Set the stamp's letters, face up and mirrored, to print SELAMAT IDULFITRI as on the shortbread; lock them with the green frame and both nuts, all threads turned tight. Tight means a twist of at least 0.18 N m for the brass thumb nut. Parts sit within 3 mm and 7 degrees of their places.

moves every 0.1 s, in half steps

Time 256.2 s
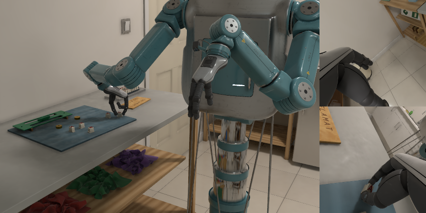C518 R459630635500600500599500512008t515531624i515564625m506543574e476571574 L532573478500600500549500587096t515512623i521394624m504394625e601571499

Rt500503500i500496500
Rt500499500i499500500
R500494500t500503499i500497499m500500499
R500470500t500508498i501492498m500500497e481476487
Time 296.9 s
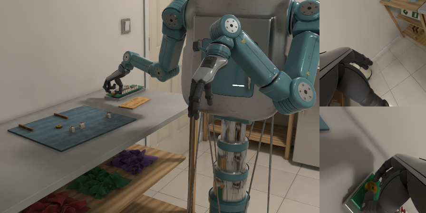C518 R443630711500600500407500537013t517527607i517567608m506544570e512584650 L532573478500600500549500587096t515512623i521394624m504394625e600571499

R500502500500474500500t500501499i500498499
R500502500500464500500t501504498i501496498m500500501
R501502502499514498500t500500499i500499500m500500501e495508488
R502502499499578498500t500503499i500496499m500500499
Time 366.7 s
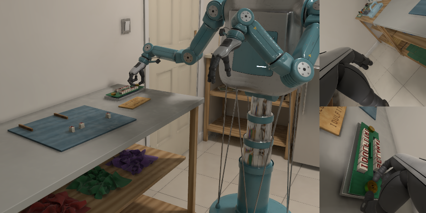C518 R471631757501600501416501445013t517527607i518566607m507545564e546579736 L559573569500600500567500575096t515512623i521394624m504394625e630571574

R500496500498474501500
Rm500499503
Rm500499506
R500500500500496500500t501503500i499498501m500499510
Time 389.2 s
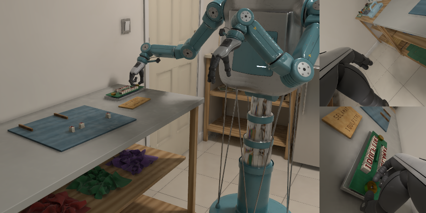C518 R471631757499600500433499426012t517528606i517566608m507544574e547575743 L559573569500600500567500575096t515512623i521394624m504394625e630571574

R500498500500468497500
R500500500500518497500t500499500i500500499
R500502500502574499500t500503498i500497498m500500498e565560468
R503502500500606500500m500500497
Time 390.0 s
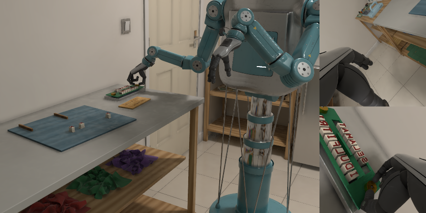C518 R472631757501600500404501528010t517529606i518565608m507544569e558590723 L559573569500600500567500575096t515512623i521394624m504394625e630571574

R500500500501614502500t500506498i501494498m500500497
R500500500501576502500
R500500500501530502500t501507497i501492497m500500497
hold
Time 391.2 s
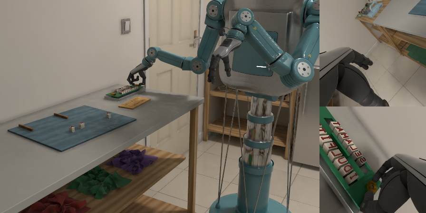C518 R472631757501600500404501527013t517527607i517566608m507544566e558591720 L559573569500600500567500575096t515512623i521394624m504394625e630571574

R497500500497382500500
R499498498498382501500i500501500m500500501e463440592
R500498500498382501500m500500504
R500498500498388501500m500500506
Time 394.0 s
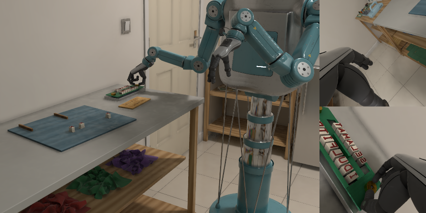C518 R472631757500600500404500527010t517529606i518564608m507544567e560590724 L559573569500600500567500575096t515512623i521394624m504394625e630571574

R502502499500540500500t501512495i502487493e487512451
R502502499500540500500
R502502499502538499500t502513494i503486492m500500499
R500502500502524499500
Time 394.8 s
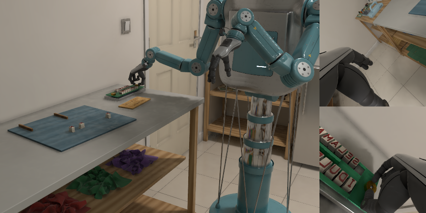C518 R472631757500600500416500554010t518529606i519564608m507545565e556592713 L559573569500600500567500575096t515512623i521394624m504394625e630571574

R499502498500492500500t500505498i500495498
R500502497500484500500t499500500i499500500m500500501
R500502500500472500500t500498500i500501500
R500502500500456500500t499497501i500502500
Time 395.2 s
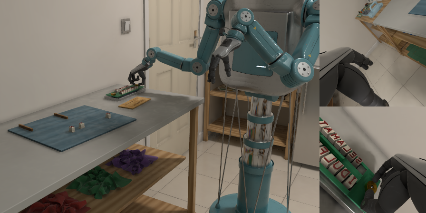C518 R472631757500600500408500540011t518528606i518565608m507545565e558592716 L559573569500600500567500575096t515512623i521394624m504394625e630571574

R500502500499428498500t500497500i500503500
R497500500499404498500e505464595
R498500501498392501500
R497498500498388501500i500501500m500500501e458440583
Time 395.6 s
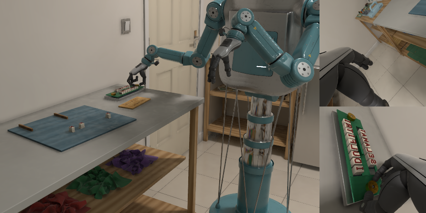C518 R472631757501600501404501471015t518526606i518568608m507545565e559585735 L559573569500600500567500575096t515512623i521394624m504394625e630571574

R497498500498386501500i500500499m500499505
R497498500498392501500m500500506
R500496500498430501500m500500506
R500496500498472501500m500500504
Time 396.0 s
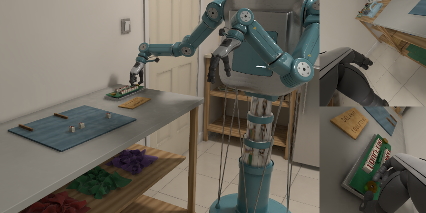C518 R471631757500600500440500420015t518526606i518567608m507544572e544571745 L559573569500600500567500575096t515512623i521394624m504394625e630571574

Rt499500500
hold
R498502501502502499500t500502500i500498500m500500501
R497502500502504499500t500505500i500495500
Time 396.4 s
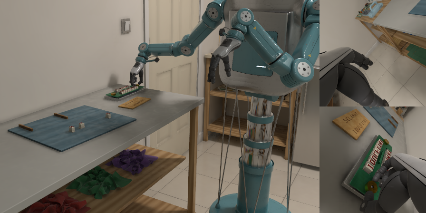C518 R471631757500600500440500420013t517527606i518566608m507544574e543571745 L559573569500600500567500575096t515512623i521394624m504394625e630571574

R499500498500510500500
R500500500500520500500t500502500i500495500
R500500500500532500500t500501499i500498499
R500500500500538500500t502508496i502492495m500500498
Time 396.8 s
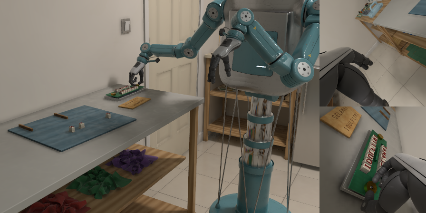C518 R471631757501600500427501432011t516528607i518564608m507544574e547574744 L559573569500600500567500575096t515512623i521394624m504394625e630571574

R501500502500540500500t503515493i503486492m500500497
R500500500500540500500t503517492i503484491m500500497e531530478
R502500499500540500500t502518491i503482490m500500497
R502500499501540502500m500500497
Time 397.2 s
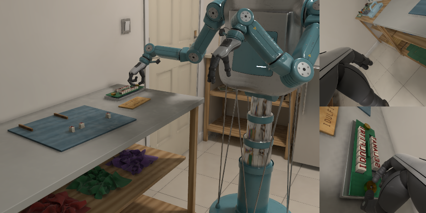C518 R471631757501600500410501456010t517529607i520564608m507544570e554580741 L559573569500600500567500575096t515512623i521394624m504394625e630571574

R502500499500540500500m500500497
R502502496500538500500m500500497
R502502496500538500500
R502502496500538500500t504518491m500500497
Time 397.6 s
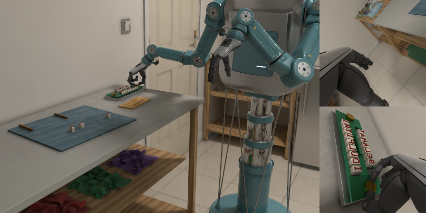C518 R471631757500600501402500480010t515529607i523564608m507544567e559584736 L559573569500600500567500575096t515512623i521394624m504394625e630571574

R502502496500540500500
R500502497500540500500t507518491m500500497
R500502497500540500500
R499502496500538500500
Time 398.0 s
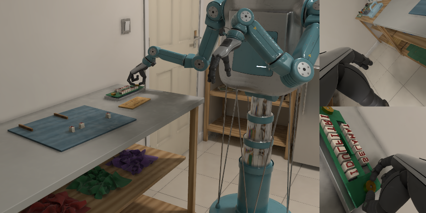C518 R472631757500600501401500513010t515529607i524564608m507544564e561588729 L559573569500600500567500575096t515512623i521394624m504394625e630571574

R499502496500538500500i498482489m500501499
R499502496500540500500e488516452
R499502496500540500500
R499502498500540500500
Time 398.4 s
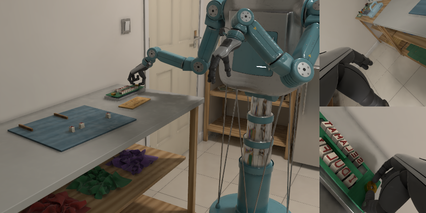C518 R472631757500600500407500538011t516529607i517564609m507545563e559592720 L559573569500600500567500575096t515512623i521394624m504394625e630571574

R500500500500496500500t507518491i504482490
hold
hold
hold
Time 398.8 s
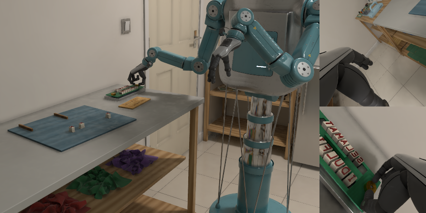C518 R472631757500600500407500536010t518529607i518564609m507545563e560591721 L559573569500600500567500575096t515512623i521394624m504394625e630571574

hold
R500500497500512500500
R500502497500524500500
R499502496500530500500
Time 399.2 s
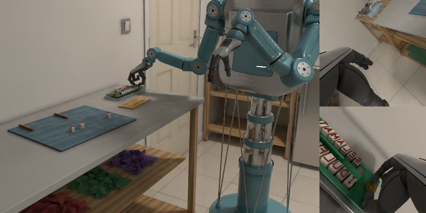C518 R472631757500600500411500545011t517529607i518564609m507545563e559592718 L559573569500600500567500575096t515512623i521394624m504394625e630571574

R500502497500532500500
R500502497500532500500
R500502497499530498500
R500502497499520498500
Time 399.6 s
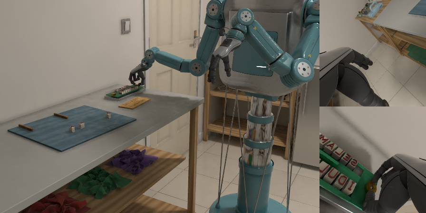C518 R472631757500600500422500562011t515529607i518564609m507545563e556593712 L559573569500600500567500575096t515512623i521394624m504394625e630571574

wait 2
Rt506515493i502486492
R499500498t502505498i500495498
Rt500499500i500501500
Rt500498500
Rt500497500i500502500
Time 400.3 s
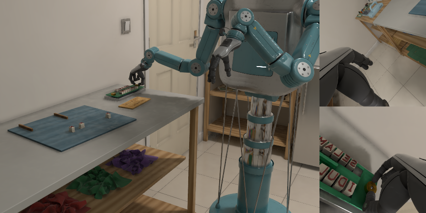C518 R472630757500600500423500564012t514528607i518565609m507545563e555593711 L559573569500600500567500575096t515512623i521394624m504394625e630571574

R500496500t500497501i500503500
R502470499t500494501i499507500m500500502
R500446500t501496499i499506499m500499505
R500448500t502498499m500500506
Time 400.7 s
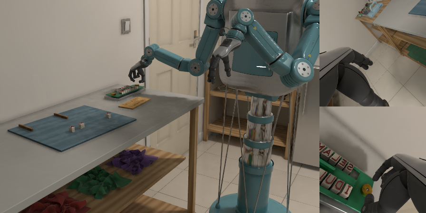C518 R472625757500600500423500564020t514523608i517571608m507545565e554592712 L559573569500600500567500575096t515512623i521394624m504394625e630571574

R503462497t502500499m500500506
R511458491m500500506
R518444482t501500500
R531432466i500499500m499499503
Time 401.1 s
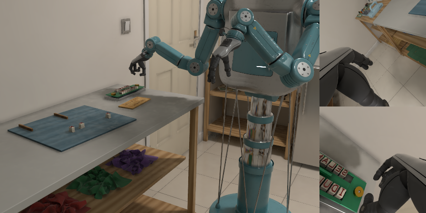C518 R474614755500600500423500564021t516522607i517572608m507544572e554592711 L559573569500600500567500575096t515512623i521394624m504394625e630571574

R543428452
R554432443
R556440442m500500501
R545456451
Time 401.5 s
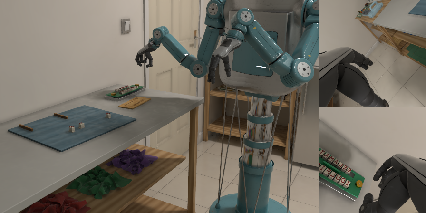C518 R484600743499600500423499564020t516522607i517571608m506543574e557594707 L559573569500600500567500575096t515512623i521394624m504394625e630571574

R533472464
R517488480
hold
hold
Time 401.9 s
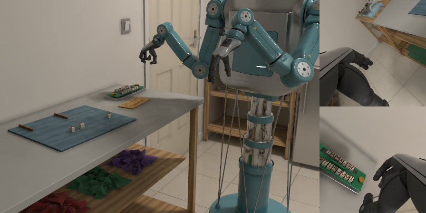C518 R489596738500600500423500564020t516522607i517571608m506543574e559594704 L559573569500600500567500575096t515512623i521394624m504394625e630571574

hold
hold
hold
hold
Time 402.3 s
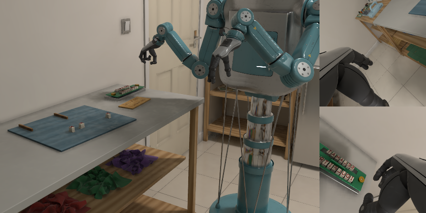C518 R489596738500600500423500564020t516522607i517571608m506543574e559594705 L559573569500600500567500575096t515512623i521394624m504394625e630571574

hold
hold
hold
hold
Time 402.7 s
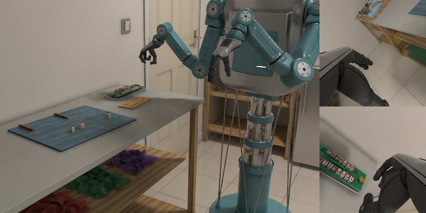C518 R489596738500600500423500564020t516522607i517571608m506543574e559594705 L559573569500600500567500575096t515512623i521394624m504394625e630571574

done
